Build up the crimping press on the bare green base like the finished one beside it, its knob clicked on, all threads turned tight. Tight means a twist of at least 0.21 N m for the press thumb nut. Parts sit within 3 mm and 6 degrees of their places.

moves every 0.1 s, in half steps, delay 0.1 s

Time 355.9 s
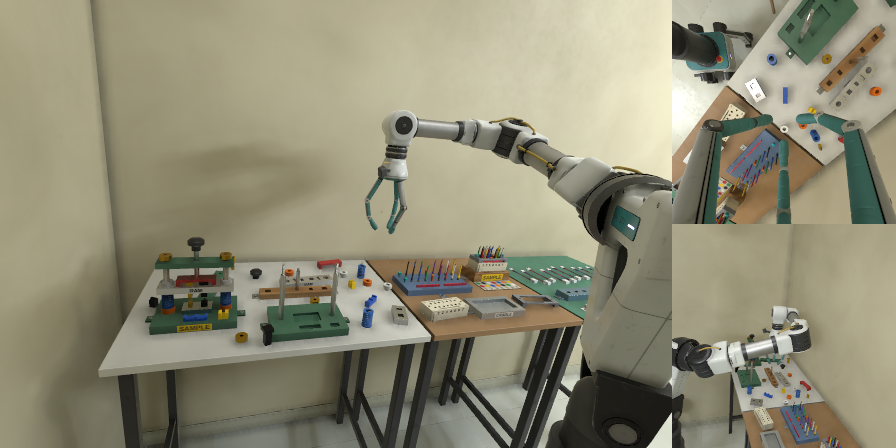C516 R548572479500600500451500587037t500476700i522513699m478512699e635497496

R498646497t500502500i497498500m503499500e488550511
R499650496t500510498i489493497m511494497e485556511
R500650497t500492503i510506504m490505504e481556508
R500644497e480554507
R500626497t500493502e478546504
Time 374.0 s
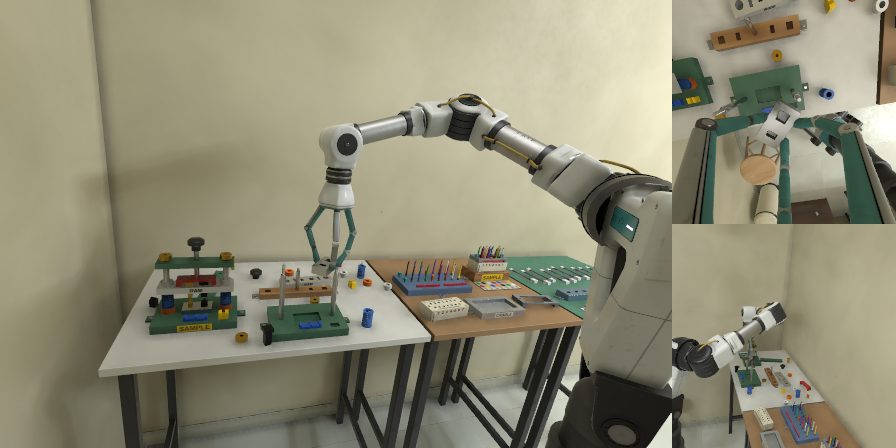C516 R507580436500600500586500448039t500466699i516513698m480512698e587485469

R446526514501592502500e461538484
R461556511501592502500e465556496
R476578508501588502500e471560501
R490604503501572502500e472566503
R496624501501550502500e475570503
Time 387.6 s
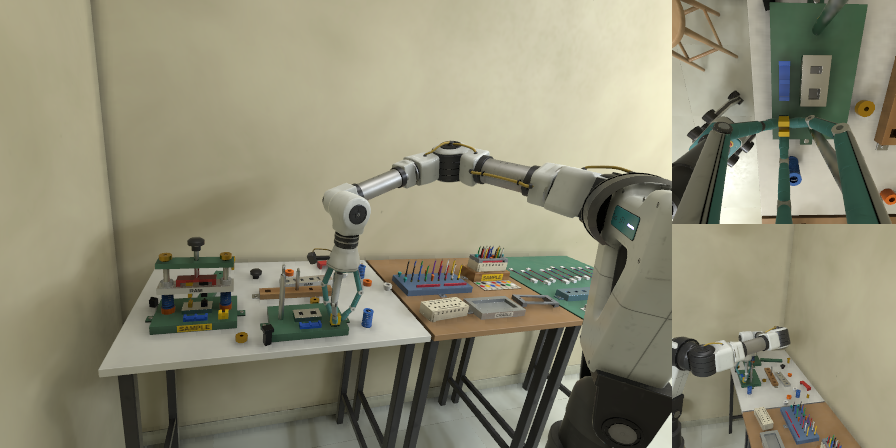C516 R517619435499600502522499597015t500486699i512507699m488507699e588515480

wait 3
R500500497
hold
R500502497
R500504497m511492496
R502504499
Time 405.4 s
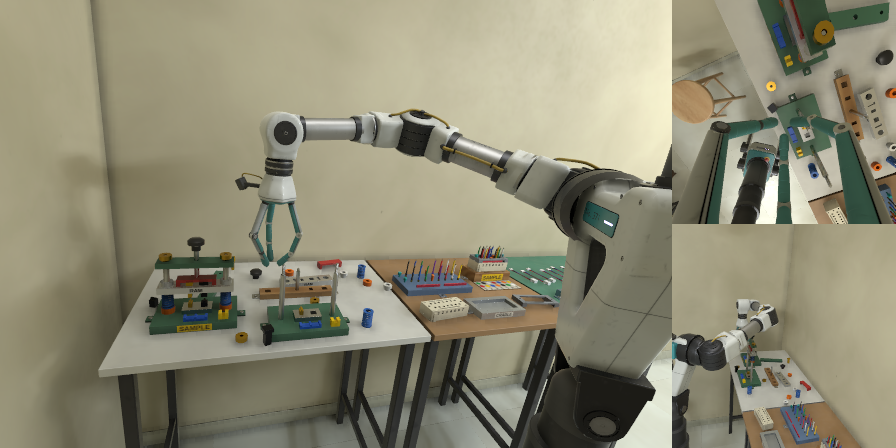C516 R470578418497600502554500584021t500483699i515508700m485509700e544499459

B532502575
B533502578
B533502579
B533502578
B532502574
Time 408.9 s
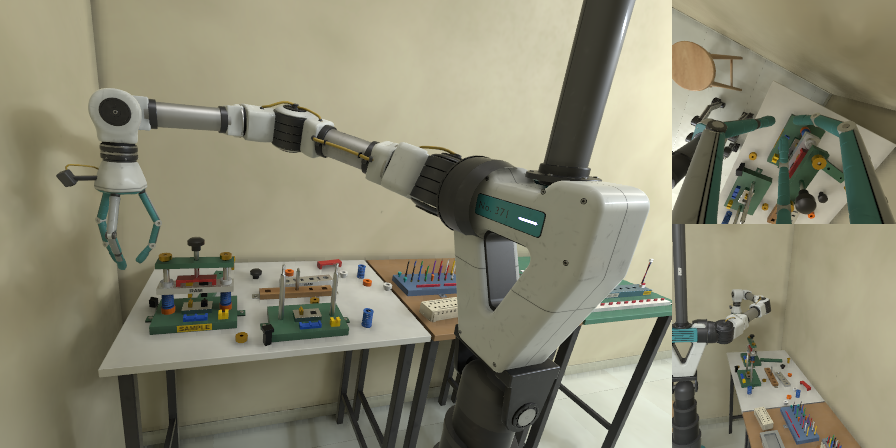C516 R403576410499600499474500597032t500478699i520511700m481511700e481504457

R456522658502486499500
R463558640502486499500
R469596618500486500500
R479628587501488502500
R486644559501488502500e488564494
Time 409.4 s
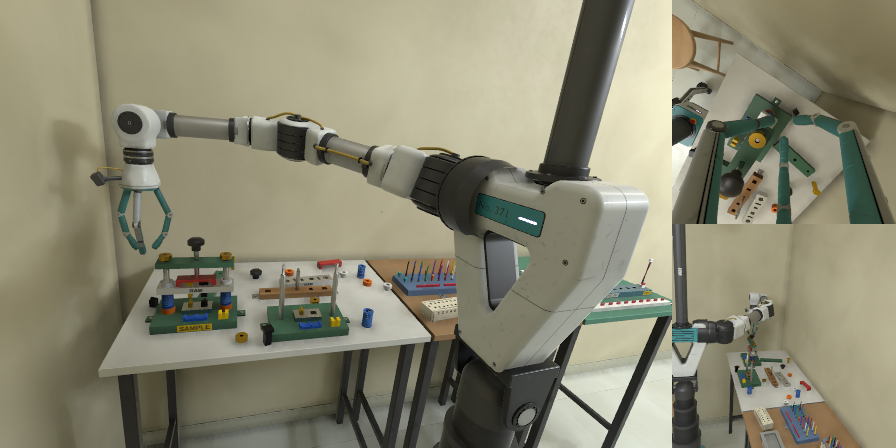C516 R394587439500600499465501594032t500478699i520511700m481511700e482513460

R493642535503490500500e487566485
R497628520503492500500e486562481
R501602509
R502576503501496502500
R503548500
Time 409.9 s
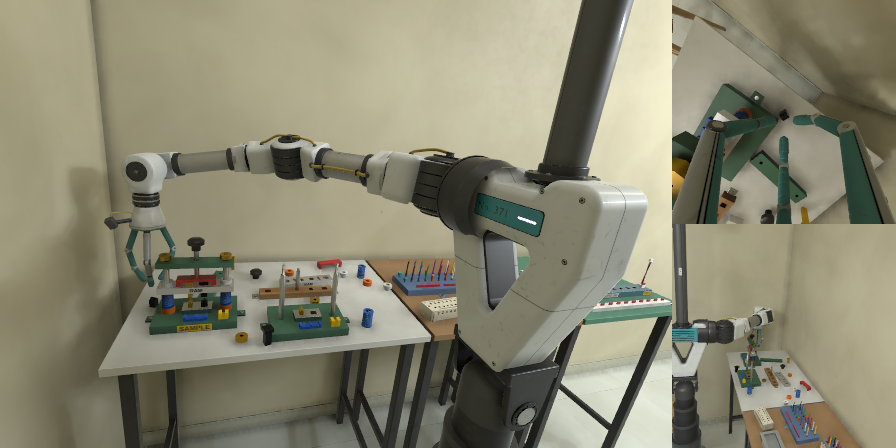C516 R392613445501600500460500592032t500478699i520511700m481511700e480523458

R503528498
hold
hold
hold
hold
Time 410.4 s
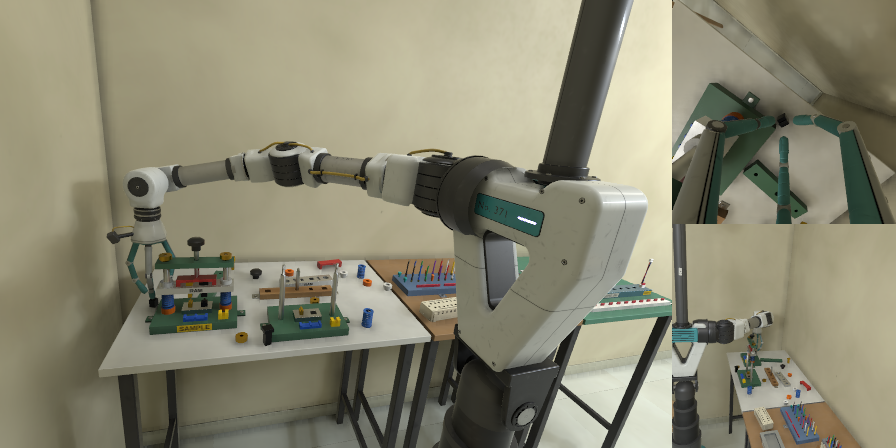C516 R392618445500600500459500591032t500478699i520511700m481511700e480525458

R503514498
R505530496
R504534495
R505528496
hold
hold
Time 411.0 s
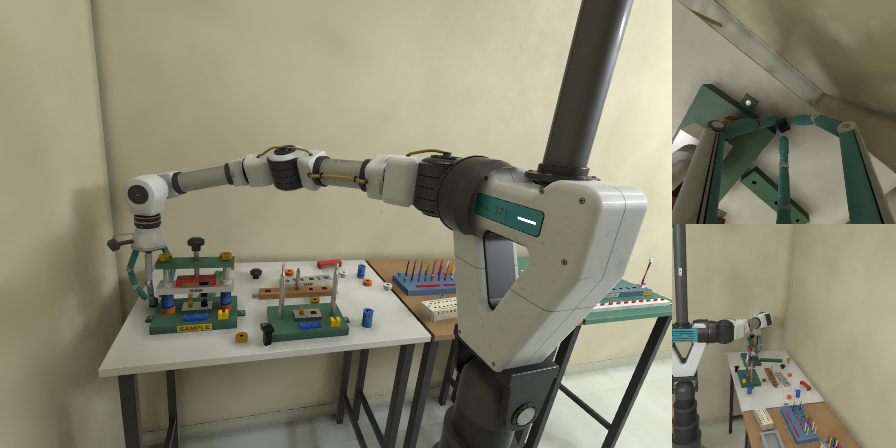C516 R392623445500600500459500591032t500478699i520511700m481511700e479528457

R503500498
Rt500503500i497498500m503498500
Rt500505500i495497500m505497500
Rt500505500
Rt500505500i495497500m505497500
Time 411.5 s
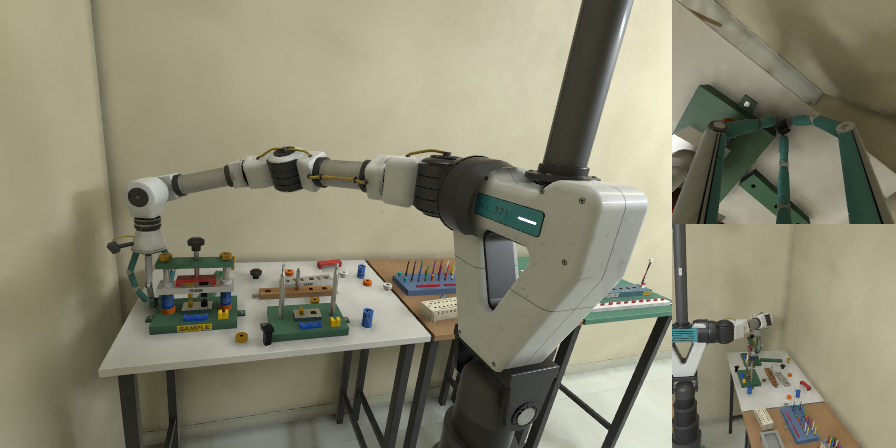C516 R392624445500600500459500591024t500482699i516509700m484509700e479528457

Rt500505500i495497500m505497500
Rt500505500i495497500m505497500
Rt500499500i495497500m500500499
Rt500503499i496498499m505497498
Rt500508497i491495496m511493496
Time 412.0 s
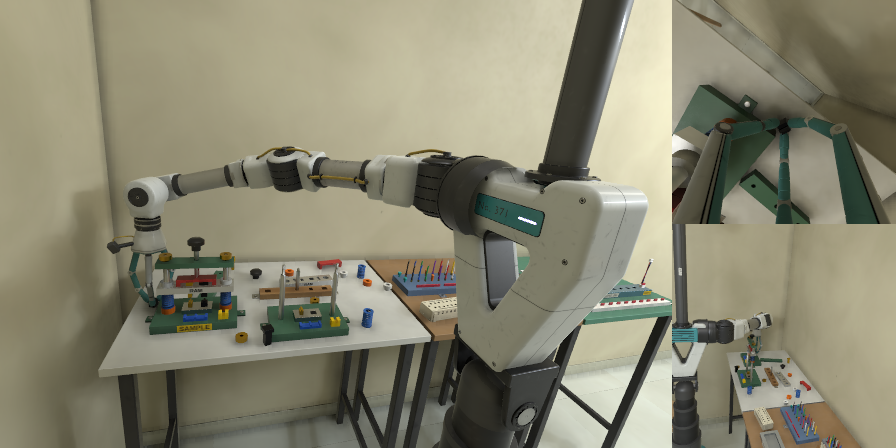C516 R392624445500600500459500591016t500484700i511506700m487508700e479528457

Rt500511496i491495495m513491495
hold
hold
hold
R504498499m511490495
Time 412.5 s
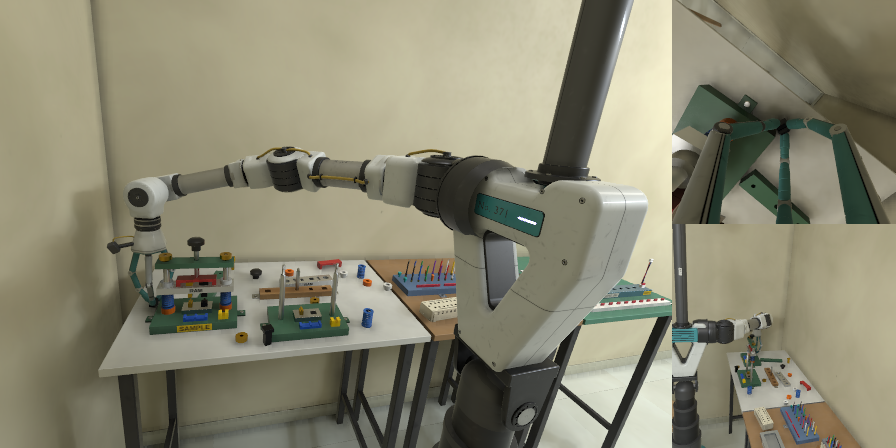C516 R392624445500600500459500591012t500487699i509505699m489508700e479528457

hold
hold
hold
R504478499
R504456499
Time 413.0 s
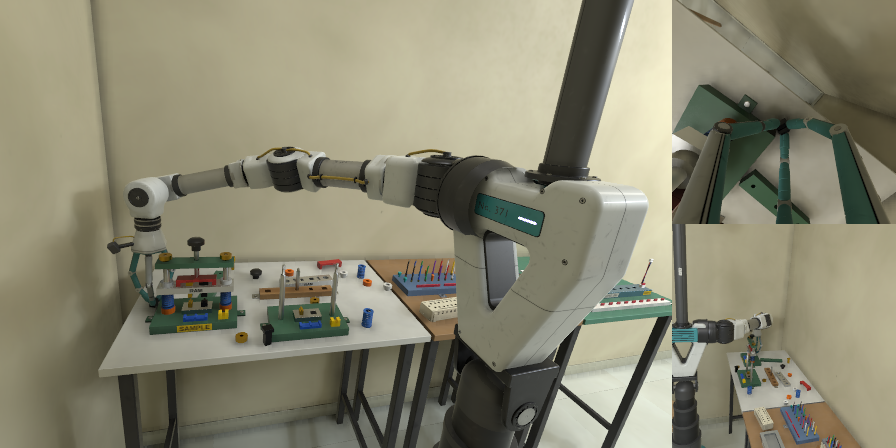C516 R392624445500600500459500591012t500486699i509505699m489508700e479528457

R503426498
R503406498i492496497m510489495
R503386498
R504376499499502498500
R504376499
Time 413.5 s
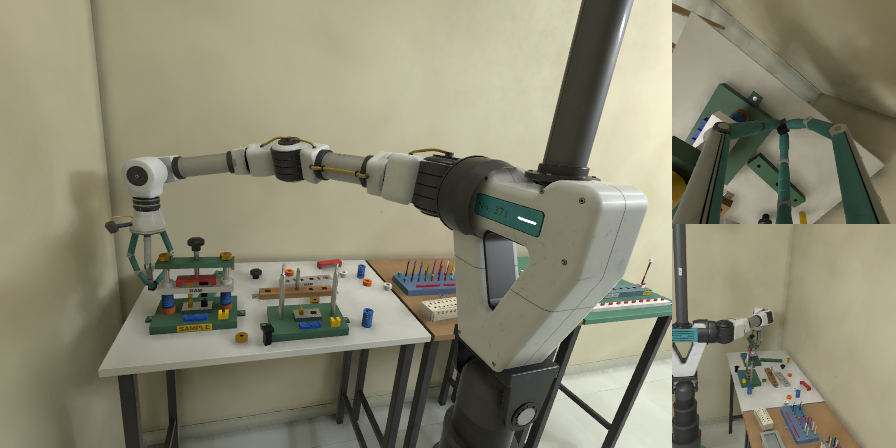C516 R392606445500600500459500591012t500486699i509505699m488507700e481520459

R505384496t500510497m511489495
R503402498500500500500
R503422498t500511497i490494497m513487494
R503450498t500513496i488493496m515486493
R505472496
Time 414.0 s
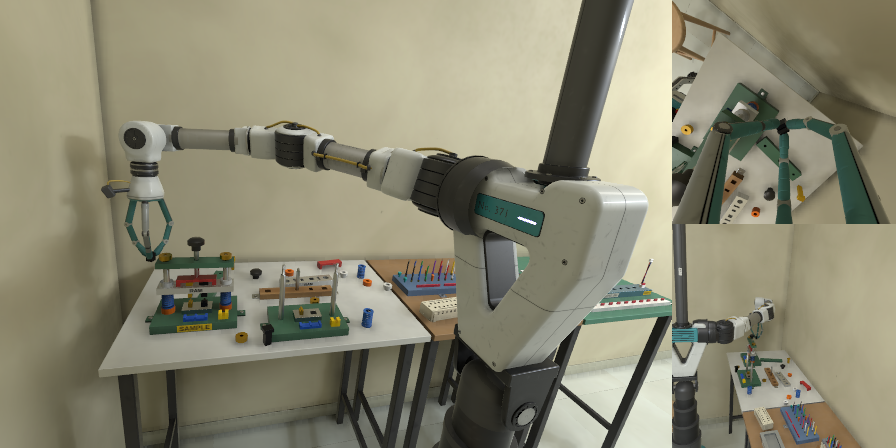C516 R392588445500600500459500591012t500486699i508505699m488506700e482513460

hold
hold
hold
R504496499
B500500499
B499502491
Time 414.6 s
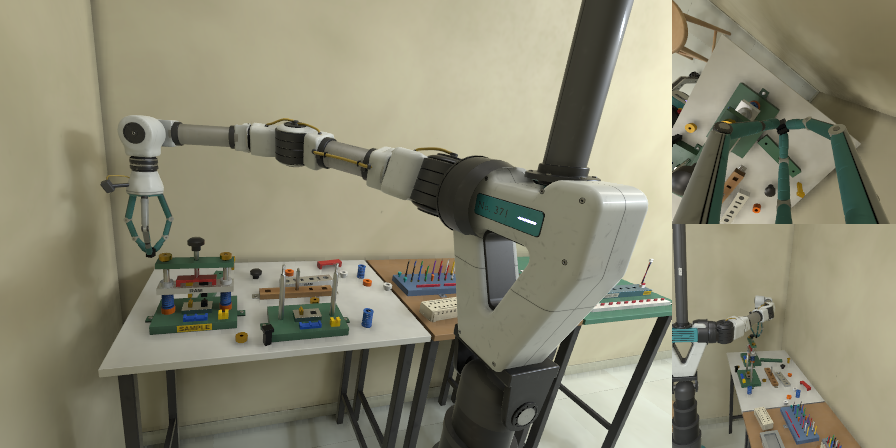C516 R392587445500600500460500591012t500486699i508505699m488506700e482512460

B496507476
B494512459
Ri490494496m515486493 B492516446
B491518437
B491518434
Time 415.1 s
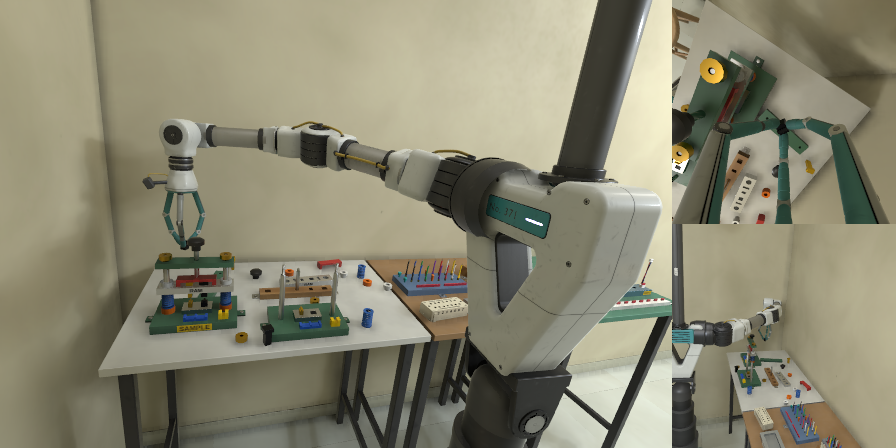C516 R413587470500600500475500597012t500486699i508505699m488506700e504512470

B491517436
B492515444
B494512456
B496507472
hold
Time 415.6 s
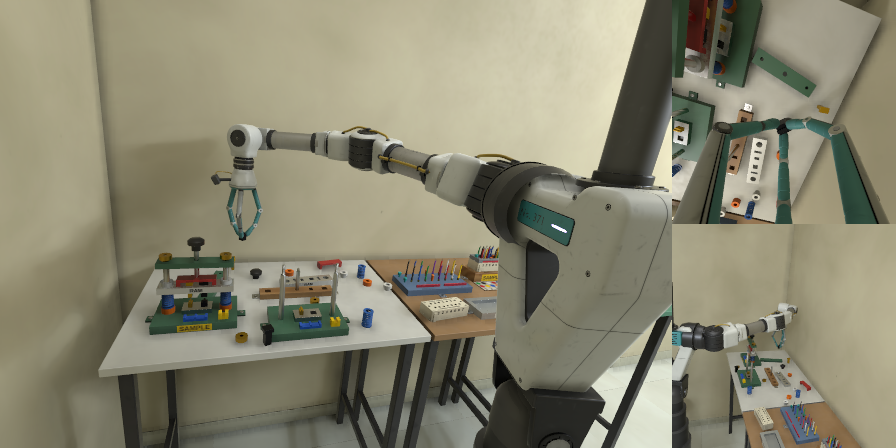C516 R442587493500600500493500600012t500486699i508505699m488506700e531512476

Rt499513496i491494496
hold
hold
hold
hold
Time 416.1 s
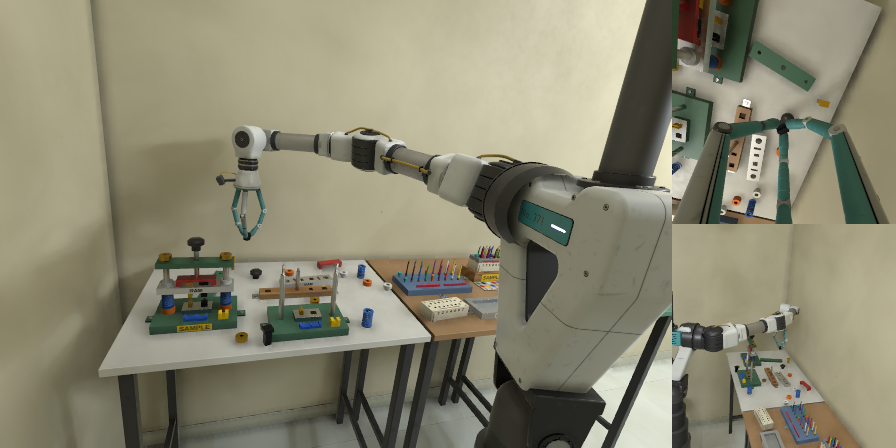C516 R442587494500600499493501600012t500486699i508504699m488506700e531512476

Rt499513496i492494497
hold
hold
R522494482500504500500
R541492465500508500500
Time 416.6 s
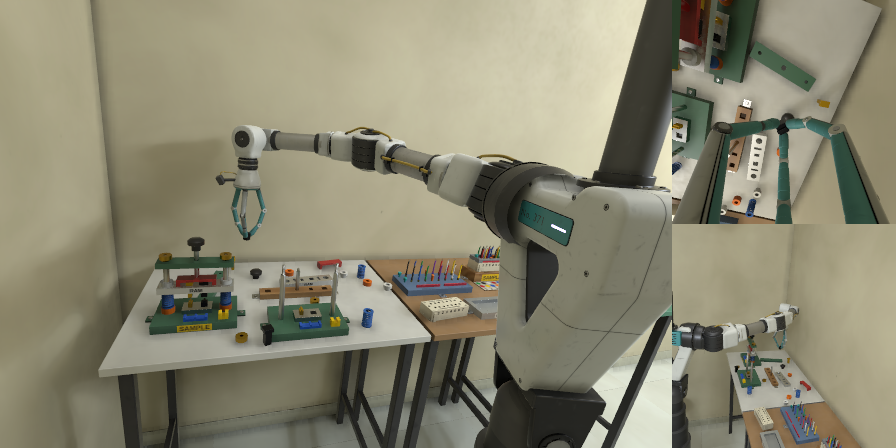C516 R442587493500600500494500600012t500486699i509504699m488506700e531512477

R566490445500516500500
R586488431500524500500
R603486414499532498500
R615486403499538498500
R623486394499544498500
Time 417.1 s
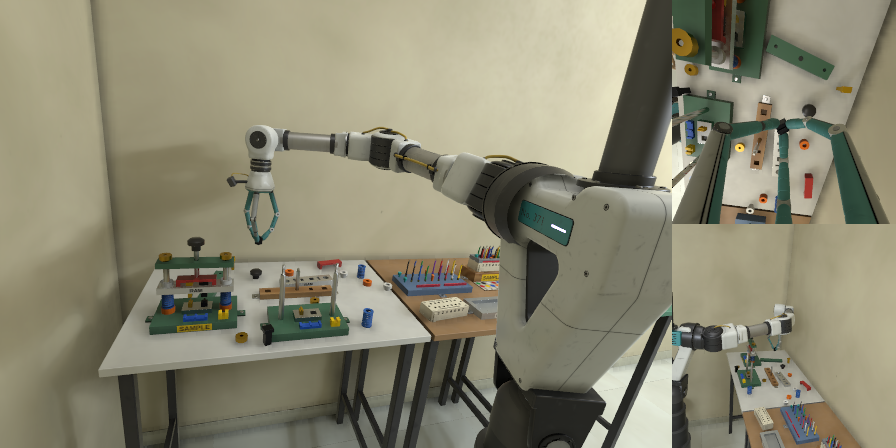C516 R458586479500600500510500599012t500486699i509504699m488506700e548511486

R627486392499548498500t499513496i492495497m514485493
R628486390499550498500
R629484392496552498500
R629484392496550498500e577514521
R628490393496548498500
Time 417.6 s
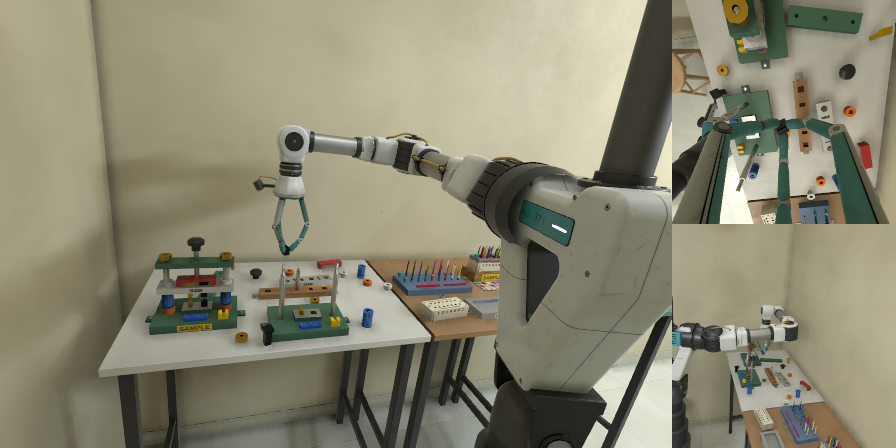C516 R483583458500600499542501591012t500486699i509504699m488506700e565514493

R618514400498546497500
R603548411498542497500
R573588437498534497500
R545618463499524498500
R520626483499514498500
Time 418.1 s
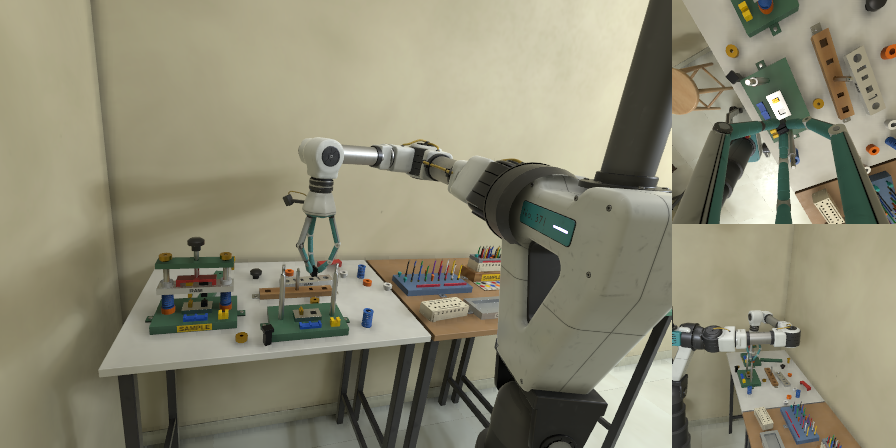C516 R501594443500600499565501576012t500486699i509504699m488506700e573518495

R509616491
R505592496
R503566498
R502542499
R500524497
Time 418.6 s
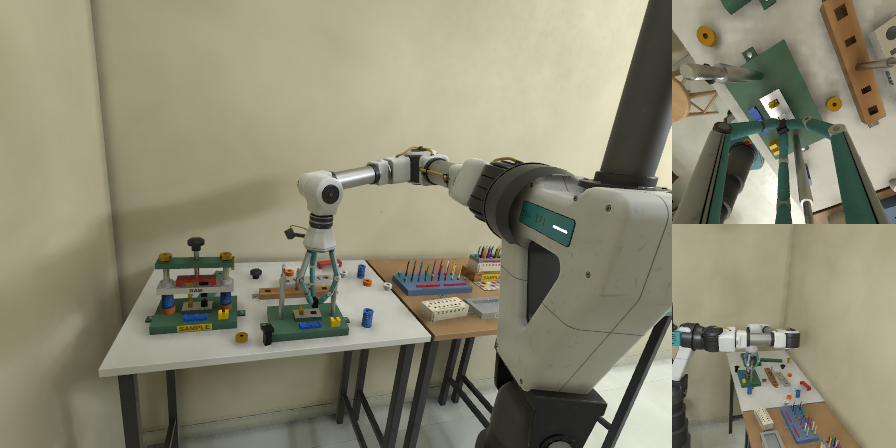C516 R502613442501600498567501574012t500486699i509504699m488506700e571521495

hold
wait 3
R503498498
R502502499
R502504499e505496504
R502504499e503496500
